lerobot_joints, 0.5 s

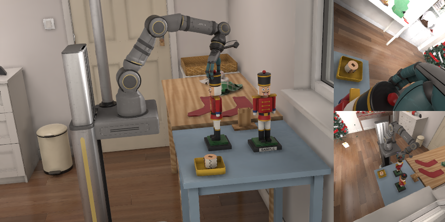R joints -8 26 5 80 -25 104 144, 445 1 342, 0 -2 -100, -64 -77 1, 50, tips 12 5 104, 18 67 105, 4 67 105. Torso joints 580. Base. Camera 139 -1852 822, 4 95 -32, 99 -7 -8
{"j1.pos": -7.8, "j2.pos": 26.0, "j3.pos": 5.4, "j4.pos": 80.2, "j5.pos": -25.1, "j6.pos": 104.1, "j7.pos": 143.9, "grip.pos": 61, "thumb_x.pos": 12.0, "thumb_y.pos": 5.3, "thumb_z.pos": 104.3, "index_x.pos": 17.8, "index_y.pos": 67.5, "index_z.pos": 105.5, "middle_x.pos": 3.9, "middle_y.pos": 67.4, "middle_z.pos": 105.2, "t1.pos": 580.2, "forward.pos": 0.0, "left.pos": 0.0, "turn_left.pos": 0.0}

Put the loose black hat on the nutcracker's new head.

{"j1.pos": -7.4, "j2.pos": 26.1, "j3.pos": 5.4, "j4.pos": 80.1, "j5.pos": -24.7, "j6.pos": 103.9, "j7.pos": 143.4, "grip.pos": 67, "thumb_x.pos": 11.4, "thumb_y.pos": 2.8, "thumb_z.pos": 104.1, "index_x.pos": 17.7, "index_y.pos": 69.9, "index_z.pos": 105.5, "middle_x.pos": 3.4, "middle_y.pos": 70.3, "middle_z.pos": 105.3, "t1.pos": 580.1, "forward.pos": 0.1, "left.pos": 0.0, "turn_left.pos": 0.0}
